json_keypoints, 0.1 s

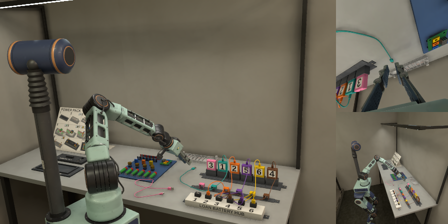R 698 134 920, 66 -9 -75, 14 99 1, 23. Base. Camera -632 -895 1644, 73 63 -26, 64 -77 -6
{"arm": {"points": [619.4, 144.1, 1009.6, 695.5, 112.4, 919.8, 701.4, 155.0, 920.0]}, "base": [0.0, 0.0, 0.000]}

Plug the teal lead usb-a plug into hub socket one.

{"arm": {"points": [621.1, 143.4, 1005.5, 698.6, 111.9, 916.8, 704.3, 154.5, 917.0]}}
